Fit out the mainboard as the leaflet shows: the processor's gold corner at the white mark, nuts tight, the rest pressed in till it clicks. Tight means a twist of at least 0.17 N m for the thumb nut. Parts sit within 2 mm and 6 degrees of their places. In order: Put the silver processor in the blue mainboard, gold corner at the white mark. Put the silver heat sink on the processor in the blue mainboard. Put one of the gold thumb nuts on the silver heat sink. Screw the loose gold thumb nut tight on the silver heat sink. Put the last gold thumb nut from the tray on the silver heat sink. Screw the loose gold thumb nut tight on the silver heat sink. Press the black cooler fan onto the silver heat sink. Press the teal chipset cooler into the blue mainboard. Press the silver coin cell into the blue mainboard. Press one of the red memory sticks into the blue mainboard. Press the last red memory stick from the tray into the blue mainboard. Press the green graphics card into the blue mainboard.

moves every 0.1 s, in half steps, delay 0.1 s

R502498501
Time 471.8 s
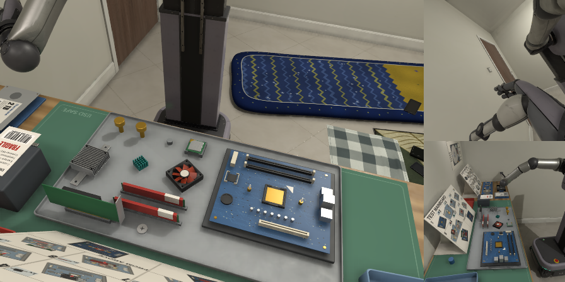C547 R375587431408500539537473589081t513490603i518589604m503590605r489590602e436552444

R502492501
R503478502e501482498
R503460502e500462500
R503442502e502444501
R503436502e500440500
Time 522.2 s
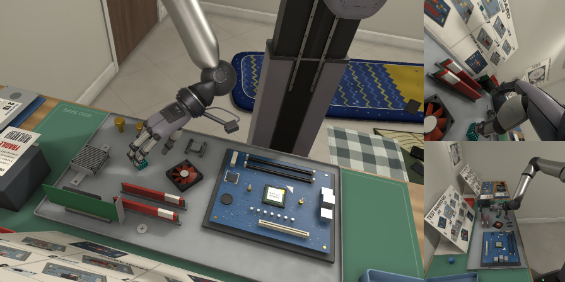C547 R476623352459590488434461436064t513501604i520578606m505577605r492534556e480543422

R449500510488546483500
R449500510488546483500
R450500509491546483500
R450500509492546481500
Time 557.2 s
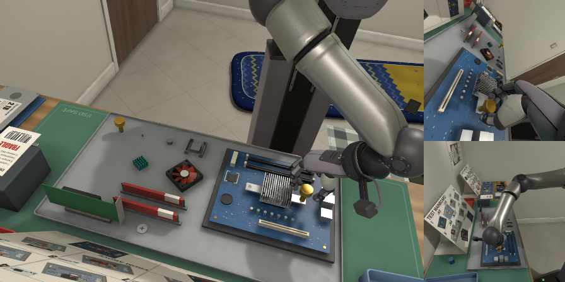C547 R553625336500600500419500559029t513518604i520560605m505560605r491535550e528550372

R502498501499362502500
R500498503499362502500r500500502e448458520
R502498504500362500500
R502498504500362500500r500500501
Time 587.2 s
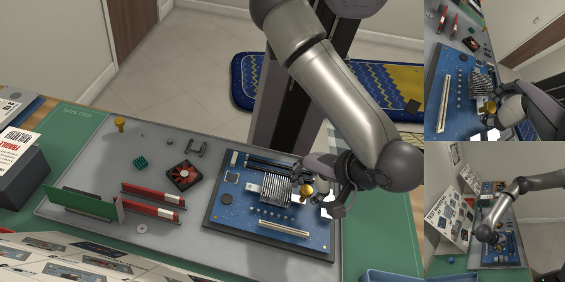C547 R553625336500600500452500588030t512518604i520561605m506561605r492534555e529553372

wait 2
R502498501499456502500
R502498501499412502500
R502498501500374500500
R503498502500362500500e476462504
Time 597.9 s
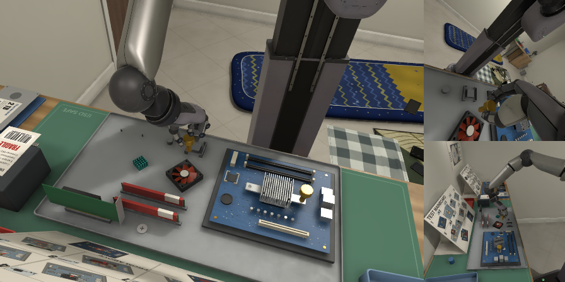C547 R497620360504600502580496559018t512524604i520554605m505555605r492536547e493530398

R575494457498452496500t501514496i499494498
R576494458498452496500t501510497i499496499m499495498
R576496458498452496500
R576496458498452496500t501511497i499495499m499494498
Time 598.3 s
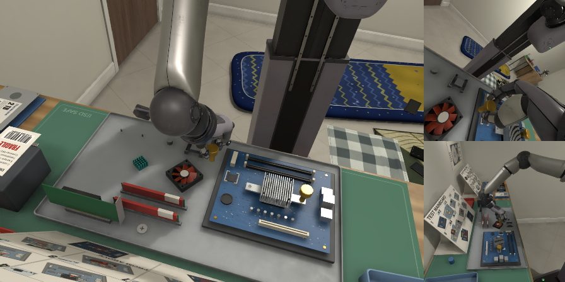C547 R509619353505600503561495579018t512524604i520554605m505555605r492536547e501530389

R574498459498454496500m500495498
R571500462498456496500t501510497
R562502467498462499500
R552504473498468499500
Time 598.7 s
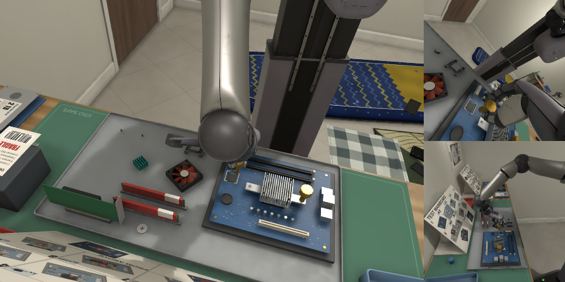C547 R521619346507600504538494592018t512524604i520554605m505555605r492536547e511532381

R538510481498478499500
R524516489498486499500
hold
R506506499
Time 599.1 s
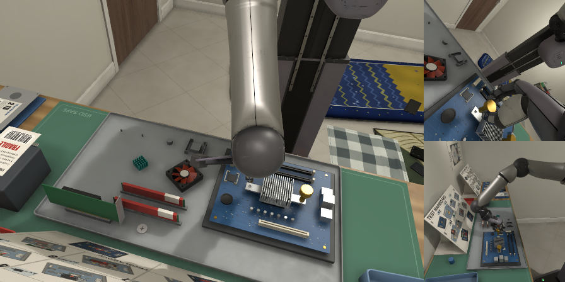C547 R526621342507600504526494596018t512523604i520554605m505555605r492536547e518535377

hold
hold
R502498501
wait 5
R500498503
hold
hold
R502500504497500508500
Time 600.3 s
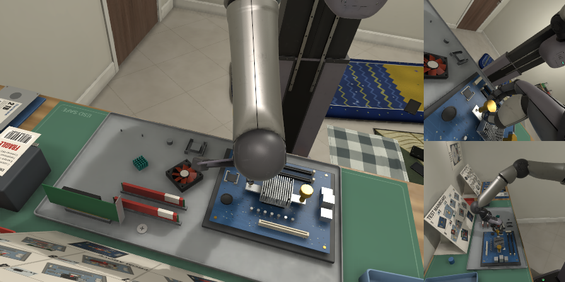C547 R527622342507600504526495596018t512523604i520554605m505555605r492536547e519536376

R505502507492500514500
R505504507492500514500
hold
R502504504
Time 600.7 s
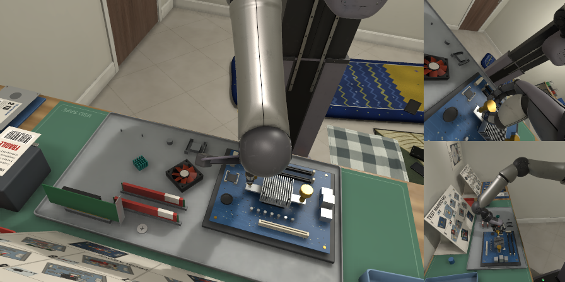C547 R527622343501600501526499597018t512523604i520554605m505555605r492536547e519534377

R502504501
R502504501
R502504501
R502504501
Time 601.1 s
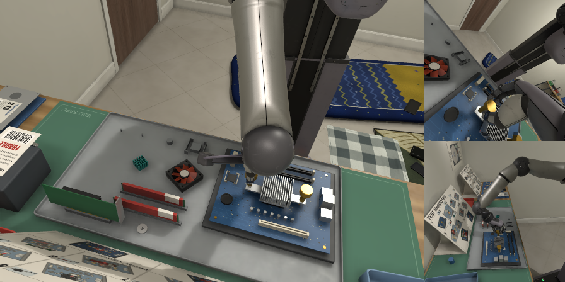C547 R527623343500600500526500597018t512523604i520554605m505555605r492536547e519534377

R502506501
hold
hold
Rt502512497i499494498m500494498
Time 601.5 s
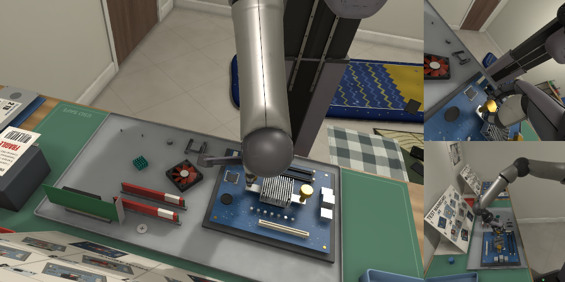C547 R527624343500600500526500597018t512523604i520554605m505555604r492536547e519534376

Rt502514496m500493498
Rt502516496i498493498
hold
hold
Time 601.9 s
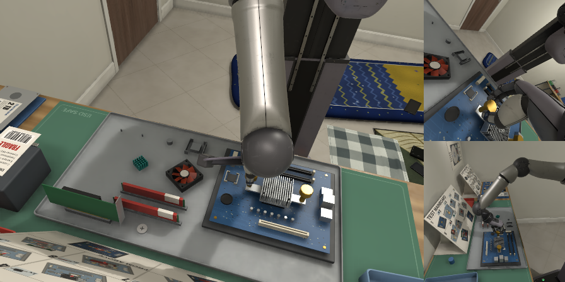C547 R527624343500600500526500597018t512524604i520553605m505555604r492536547e519534376

R504504501500510500500t503523491i498488496m500489495
R507506501500526500500t504529488i498485495m499486494
R507508501500564500500t504530487i498484494m499485493
R504506501500600500500
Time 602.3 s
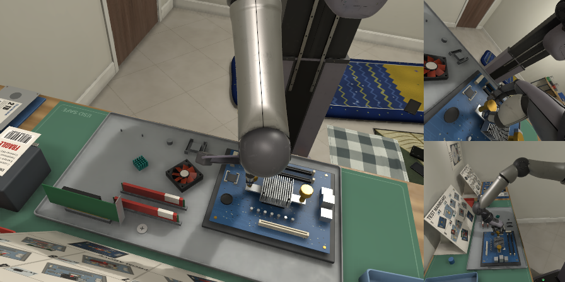C547 R527624343500600500534500594017t512525604i520553605m504555604r492536547e519535376

R502502501500626500500t504528487m501485494
R502498501500636500500t503527489i497486495m501487495
R502498501500638500500t503525490i497487495
R502498501500638500500t502524491m499487495
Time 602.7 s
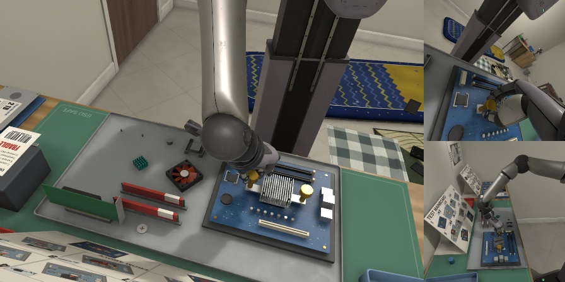C547 R527625343500600500586500552017t513525604i521553605m505555605r492536547e510533382

R502498501500638500500t502522492i498488496m499488496e437458570
R502498501498640499500t502521492i498489496m500489495
R502500501498640499500t502520493m500490496
R502500501498638499500t502519493i498490497
